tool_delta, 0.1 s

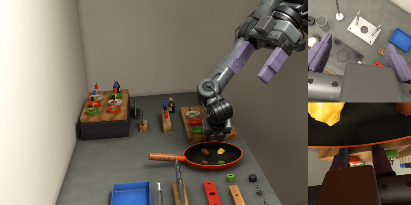R 173 647 1578, -2 72 70, -100 0 -3, 41. L 187 253 976, -63 71 -32, -45 0 90, 94. Base. Camera 673, -2 30 95, 100 7 0

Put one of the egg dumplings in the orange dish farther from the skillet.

R503500504500500500496 L500500500 B500500500
